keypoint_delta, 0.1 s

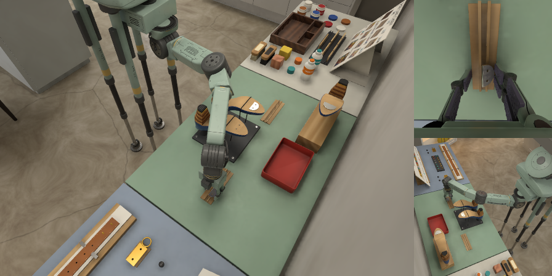R 18 908 402, 0 100 0, 81 0 -58, 46. Base. Camera 1732, 0 82 58, 100 0 0

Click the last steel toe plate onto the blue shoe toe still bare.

R500495500 B500500500
